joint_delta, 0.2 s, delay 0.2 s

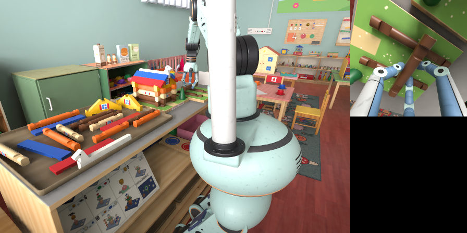R joints 52 53 66 7 57 -54, 375 -506 880, 0 1 -100, 100 -3 0, 30, tips 0 -18 149, 21 14 148, -21 14 148. Torso joints 281. Base. Camera -206 589 1197, 49 -78 -40, -84 -54 1

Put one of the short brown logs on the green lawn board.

R464557350491588544484t500531481i493477492m506477492 B500500500
